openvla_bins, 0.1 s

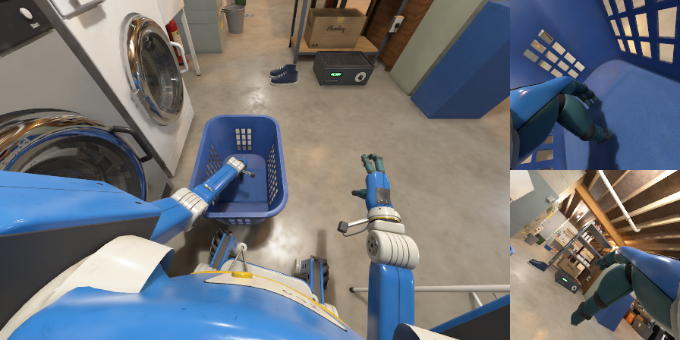R 327 18 526, 17 -27 95, 14 -95 -29, 96, tips 15 -12 123, 21 106 124, 4 106 125. L -67 17 986, 0 58 82, -11 81 -58, 62, tips 15 -8 125, 21 -85 126, 4 -85 125. Base. Head 15 54. Camera 855, 0 -58 -81

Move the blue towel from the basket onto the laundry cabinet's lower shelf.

128 128 128 128 128 128 255 128 128 128 128 128 128 128 128 128 128 129 129 128 128 128 165 128 128 128 128 128 128 128 128 128 128 128 128 128 128
